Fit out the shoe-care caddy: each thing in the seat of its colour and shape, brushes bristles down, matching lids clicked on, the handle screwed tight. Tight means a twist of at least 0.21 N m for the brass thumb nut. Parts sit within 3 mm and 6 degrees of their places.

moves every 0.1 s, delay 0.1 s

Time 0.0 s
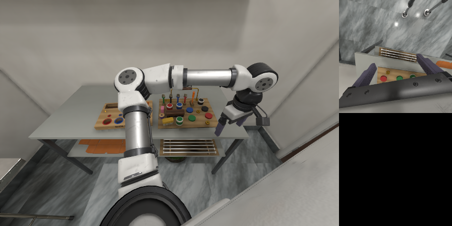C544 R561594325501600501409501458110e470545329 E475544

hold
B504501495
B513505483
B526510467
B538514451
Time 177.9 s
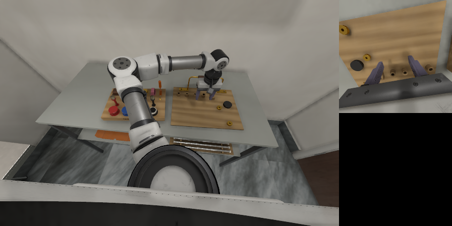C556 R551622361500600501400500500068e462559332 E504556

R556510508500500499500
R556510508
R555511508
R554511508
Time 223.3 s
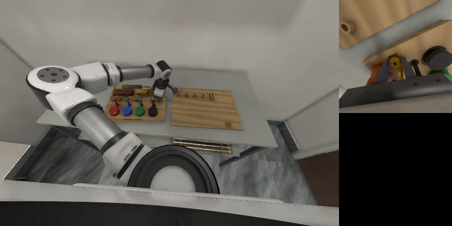C556 R482642368486598513483511402035e430556298 E504556

R500500500507446494500
R500500500507450494487e499503500
R500500500505469496500
R500500500501493499500
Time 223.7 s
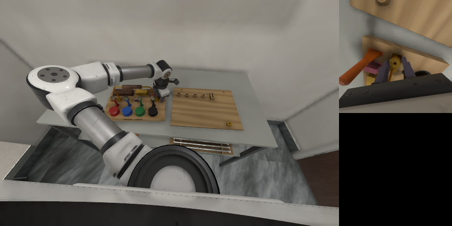C556 R482642368486598513555519418035e430556299 E504556

R500500500497521503500
R501500500494542505500
R501500500493552506500
R501500500493554507500
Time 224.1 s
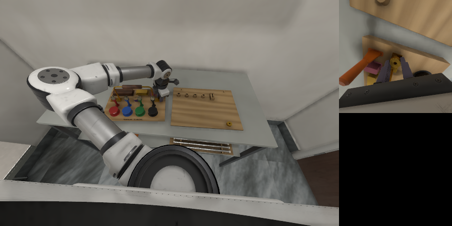C556 R482642368486598513538517409028e430557299 E504556

R501500499493554507500
R501500499492555507500
R501500499492555506500
R501500499493551506510
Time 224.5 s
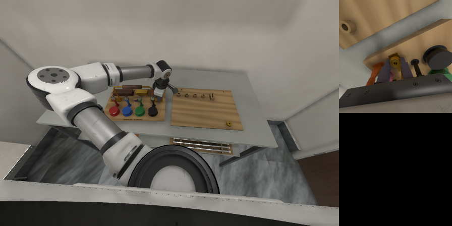C556 R482642368486598514465508407027e430556299 E504556

R501500499496531504508
R500501498498507501500
R500501498502479498500
R500501498504459495500
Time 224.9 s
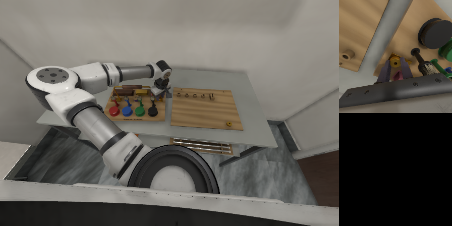C556 R482642368487598514427500431026e430556298 E504556

R500500500507448494500
R500500500507446493500
R500500500507446493500
R500499500507446493500
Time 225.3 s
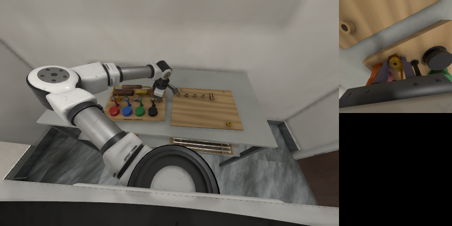C556 R482642368486598513483511402035e430556299 E504556

R500500500507446493500
R500500500507450494487
R500500500505469496500
R500500500501493499500
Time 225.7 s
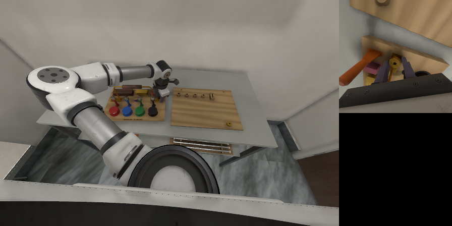C556 R482642368486598513555518418035e430556299 E504556

R500500500497521503500
R500500500494541505500
R500500500493552507500
R500500499493554507500
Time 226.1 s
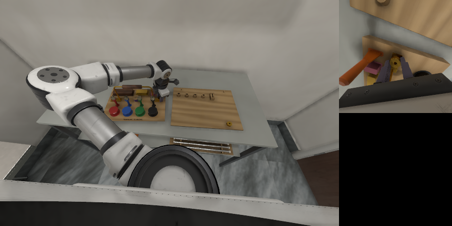C556 R482642368486598513539517409028e430556298 E504556

R501500499493555507500
R501500499492554507500
R501500499492554507500
R500500499492551506500
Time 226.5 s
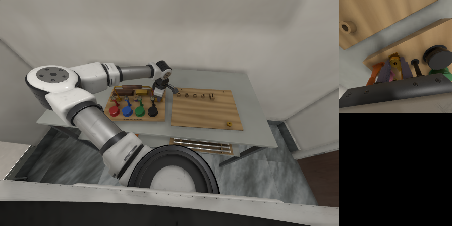C556 R482642368486598514464508407027e430556298 E504556

R500501499495533504500
hold
R500501498499502501500
hold
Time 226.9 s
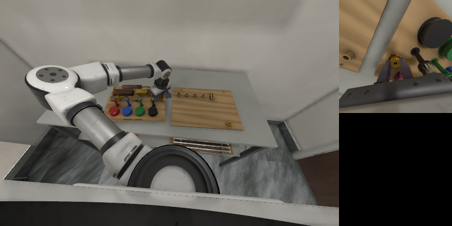C556 R482642368487598514425499434026e430556298 E504556

R500500500500500500500
hold
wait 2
R500501499500498500510
R500501498500493500508
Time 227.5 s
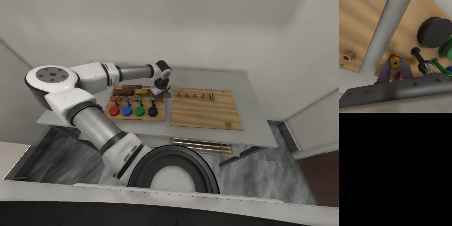C556 R482642368487598514425500434026e430556298 E504556

R500501498502476497500
R500501499505458495500
R500500500507448493500
R500500500507446493500
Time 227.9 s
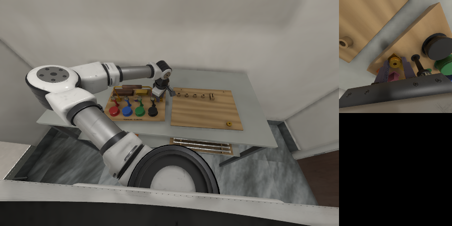C556 R482642368486598513456506410034e430556299 E504556

R500500500507446493500
R500500500507446494500
R500500500507446494500
R500500500507450494487
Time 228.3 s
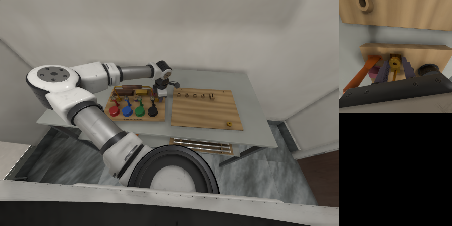C556 R482642368486598513531517406034e430556299 E504556

R500500500505469496500
R500500500501493499500
R500500500497521502500
R500500500494542505500
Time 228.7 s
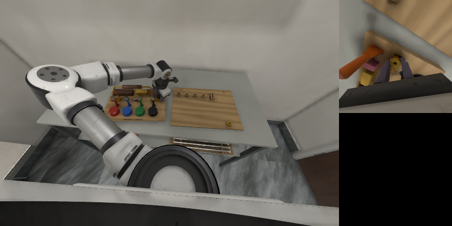C556 R482642368486598513559519422028e430555299 E504556

R500500500493552507500
R500500499493554507500
R501500499493554507500
R501500499492554507500
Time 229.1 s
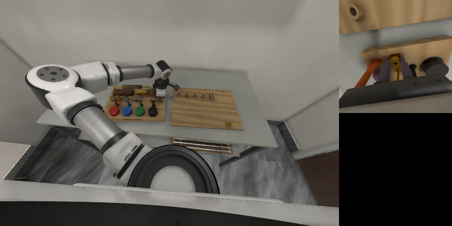C556 R482642368486598514492513401027e430555299 E504556

R501500499492554507500
R501501499493550506510
R500501499495531503508
R500501498498507501500
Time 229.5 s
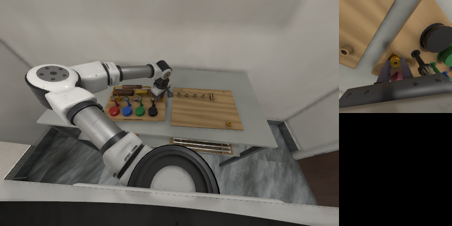C556 R482642368486598514429500430027e430555299 E504556

R500501498502479498500
R500501498505459495500
R500500500507448493500
R500500500507446493500
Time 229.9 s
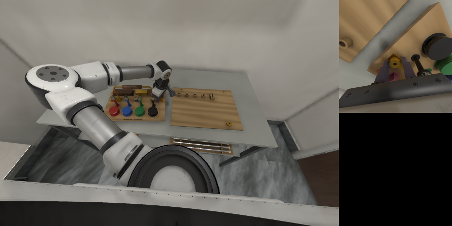C556 R482642368486598514456506410035e430555299 E504556

R500500500507446493500
R500500500507446493500
R500500500507446493500e499503500
R500500500507449494487
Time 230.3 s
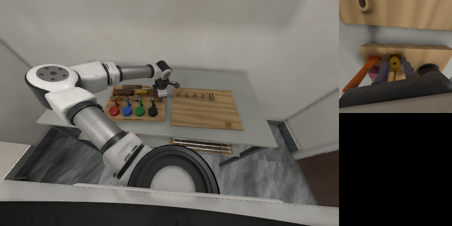C556 R482642368487598513530517406035e430555299 E504556

R500500500504469496500
R500500500501493499500
R500500500497521503500
R500500500495541505500
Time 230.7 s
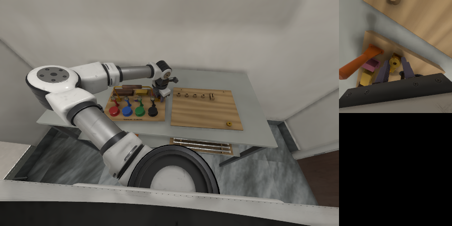C556 R482642368487598513559519422029e430556299 E504556

R500500500493552507500
R500500499492555507500
R500500499492555507500
R500500499492554507500
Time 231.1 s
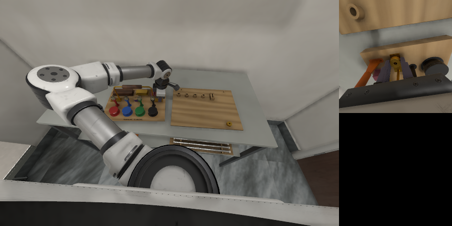C556 R482642368486598513492512401027e430556299 E504556

R500501499493554507500
R500501499493551506510
R500501499495532504508
R500501498498507501500
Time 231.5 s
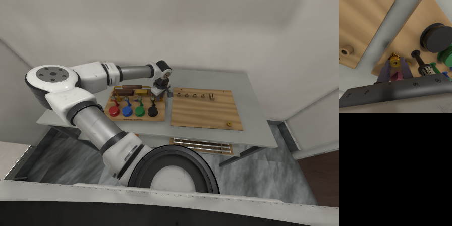C556 R482642368487598514429500430027e430555298 E504556

R500501499502479498500
R500500500505458495500
R500500500507448494500
R500500500507446493500
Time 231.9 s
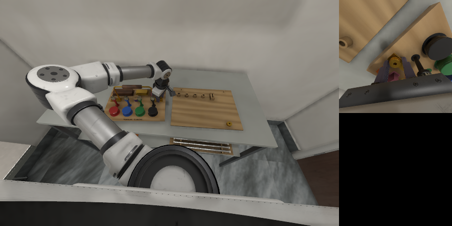C556 R482642368486598513457506410035e430555299 E504556

R500500500507446493500
R500500500507446493500
R500500500508446494500
R500500500507450494487e499503500
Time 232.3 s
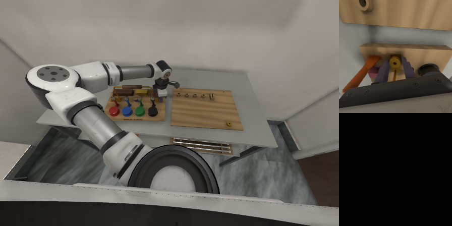C556 R482642368486598513531516406035e430555299 E504556

R500500500504469496500
R500500500501493499500
R500500500498521503500
R500500500495542505500
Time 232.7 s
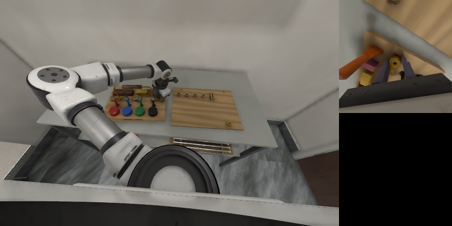C556 R482642368486598513559519422030e430556299 E504556

R500500500493552506500
R500500499492554507500
R500500499492554507500
R500501499492554507500
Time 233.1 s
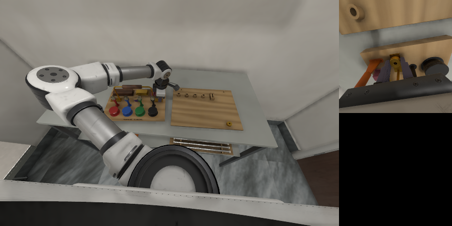C556 R482642368486598514492513401027e430556298 E504556

R500501499492554507500
R500501499493551507500
R500501499495533504500
R500501498497514502500
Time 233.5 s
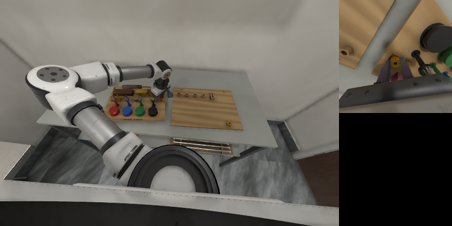C556 R482642368487598514428500430027e430556298 E504556

hold
hold
R500500500500500500500
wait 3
R500500499500497500510
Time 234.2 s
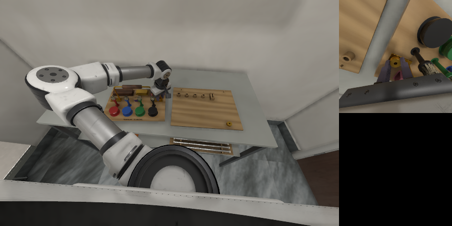C556 R482642368487598514424499435026e430556298 E504556

R500501498500492500508
R500501498502475497500
R500501499505458495500
R500500500507448494500
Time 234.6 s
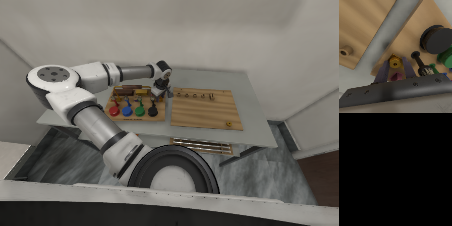C556 R482642368487598513441502419036e430556299 E504556

R500500500508446494500
R500500500508446493500
R500500500507446493500
R500500500507446493500
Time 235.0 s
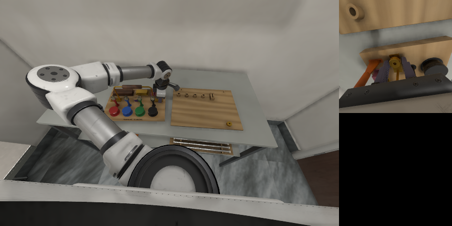C556 R482642368486598513512515402034e430555299 E504556

R500500500507450494487
R500500500505469496500
R500500500501493499500
R500500500497521502500
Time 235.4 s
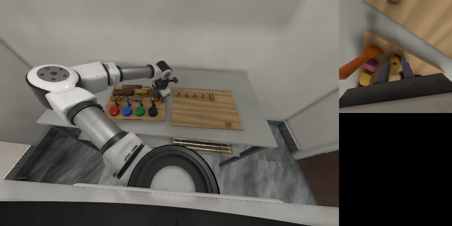C556 R482642368486598514563519425028e430555299 E504556

R501500500494542505500
R501500500493553507500
R501500499493555507500
R501500499493555507500
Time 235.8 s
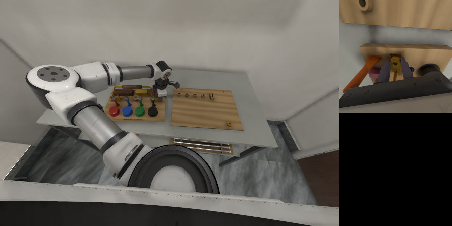C556 R482642368486598513511515402027e430555299 E504556

R501500499492554507500
R501500499492554507500
R501500499492551506510
R501501498495532504508
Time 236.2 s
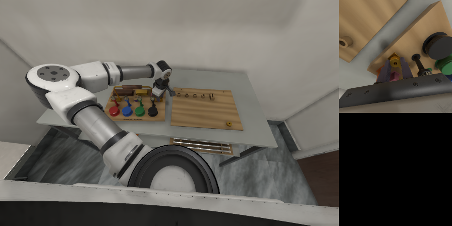C556 R482642368486598514440503420027e430555299 E504556

R500501498498508501500
R500500500503479498500
R500500501506459495500
R500500500507448493500
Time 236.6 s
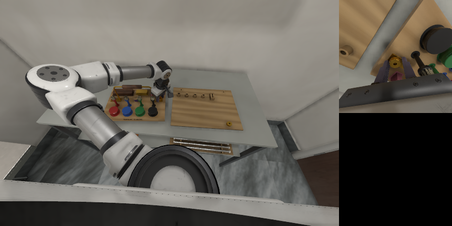C556 R482642368486598514441503419035e430555299 E504556

R500500500507446493500
R500500500507446493500
R500500500507446493500e499503500
R500500500507446493500
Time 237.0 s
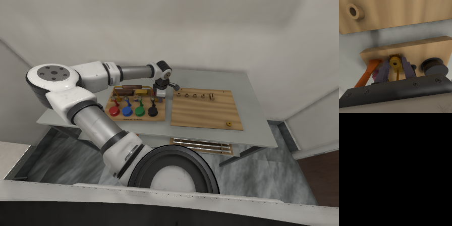C556 R482642368486598513512515402035e431555299 E504556

R500500500507450494487
R500500500504469496500
R500500500501493499500
R500500500497521503500
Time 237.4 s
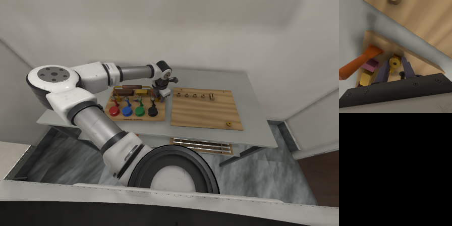C556 R482642368487598513563518424035e430556299 E504556

R500500500495542506500
R500500499493552507500
R500500499493554507500
R500500499492554507500
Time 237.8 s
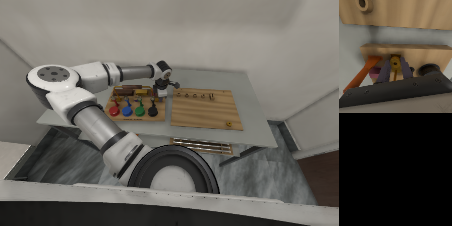C556 R482642368486598514511515402027e430556299 E504556

R500500499492554507500
R500500499492554507500
R500501499493550506510
R500501499495531504508
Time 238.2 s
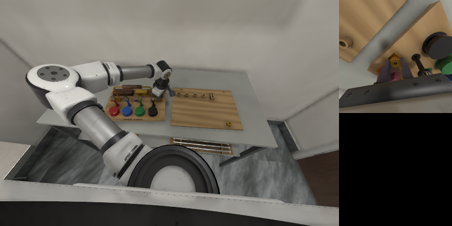C556 R482642368486598514440503420027e430555299 E504556

R500502499498507501500
R500501500502479497500
R500500500505458495500
R500499500507448494500
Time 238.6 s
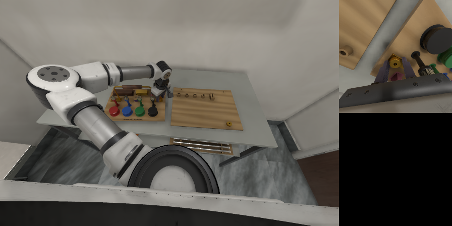C556 R482642368487598513441503420035e430555299 E504556

R500500500508446494500
R500500500508446493500
R500500500507446493500
R500500500507446493500e498503499
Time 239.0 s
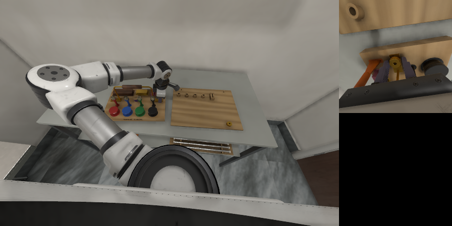C556 R482642368486598513512515402035e430555299 E504556

R500500500507450494487
R500500500504469496500
R500500500501493499500
R500500500497521503500
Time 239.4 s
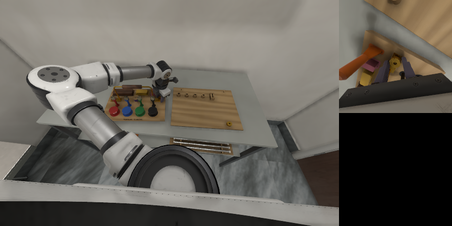C556 R482642368486598513563519424035e430556299 E504556

R500500500495542505500
R500500499493552506500
R500500499493554507500
R500500499492554507500
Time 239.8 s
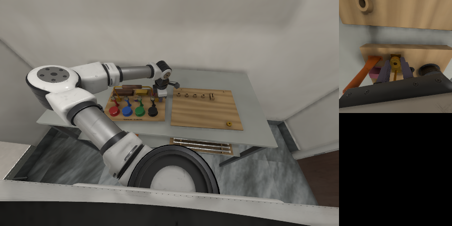C556 R482642368487598513511515402027e430556299 E504556

R500500499492554507500
R500500499492554507500
R500501499493551507500
R500501499495533504500
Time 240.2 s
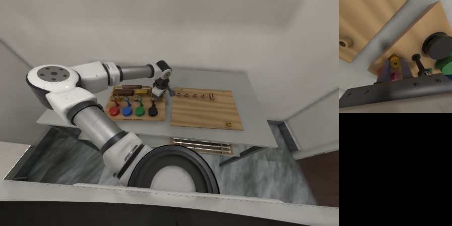C556 R482642368486598513440503420027e430555299 E504556

R500501499498514502500
hold
hold
R500501499499497500510
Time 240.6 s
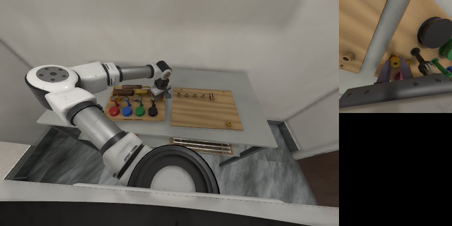C556 R482642368487598514424499435026e430555298 E504556

R500501499500492499508
R500501499502475497500
R500501499505458495500
R500501499507448494500
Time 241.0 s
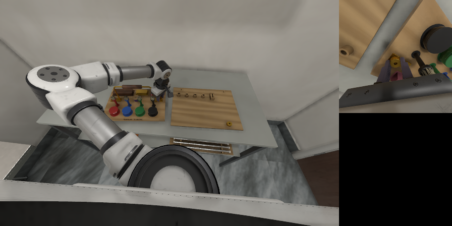C556 R482642368486598513441502420033e430555299 E504556

R500500500507446493500
R500500500507446493500
R500500500507446493500
R500500500508446494500
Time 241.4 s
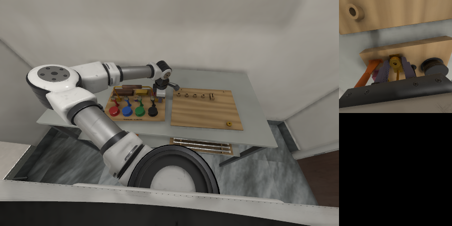C556 R482642368486598513512514402034e430555299 E504556

R500500500507449494500
R500500500505467496500
R500500500502486498500
hold
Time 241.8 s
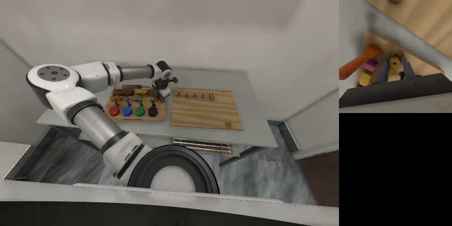C556 R482642368486598513564519426034e430555299 E504556

R500500500500500500485
hold
hold
hold
hold
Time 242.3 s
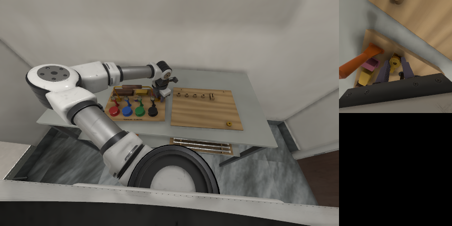C556 R482642368486598513565519426029e430555299 E504556

hold
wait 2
R500500500499509501500
R500500500497518502500
R501500500497522503500
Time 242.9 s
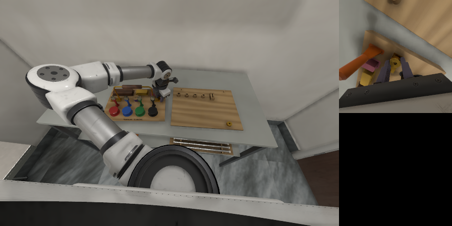C556 R482642368486598514559519421028e430555299 E504556

R501500500497522503500
R500500499497522503500
R500500499497522502500
R500500499497522502500
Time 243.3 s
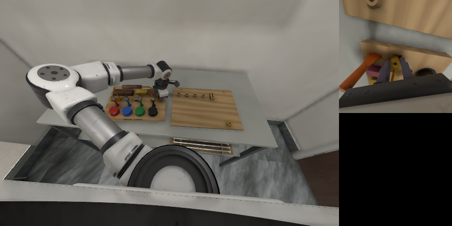C556 R482642368486598513531517406027e431555299 E504556

R500500499497522503500
R500500499497522503500
R500500499497522503500
R500500499497522503500
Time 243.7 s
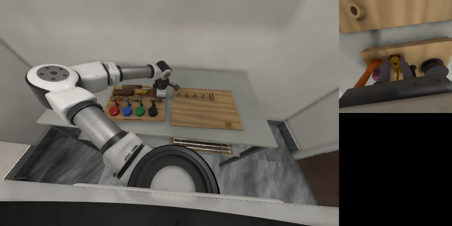C556 R482642368487598514500514401027e430555299 E504556

R500500499497522503500
R500500499496521503500
R500501499496521503500
R500501499497522503500
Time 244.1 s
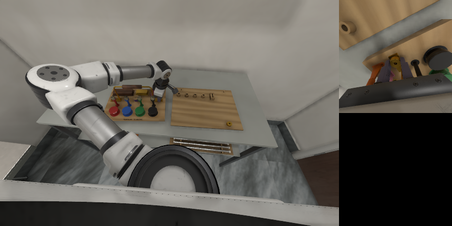C556 R482642368486598513470508405027e430555299 E504556

R500501499497522503500
R500501499497522503500
R500501499497522503504
R500501499496522503500
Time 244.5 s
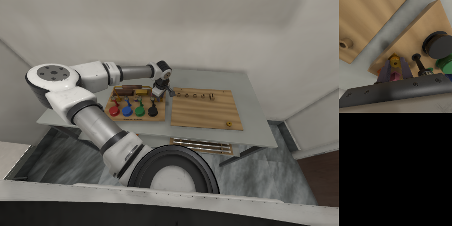C556 R482642368486598514442504419026e431555299 E504556

R500501499496520503500
R500501499497513502500
hold
hold
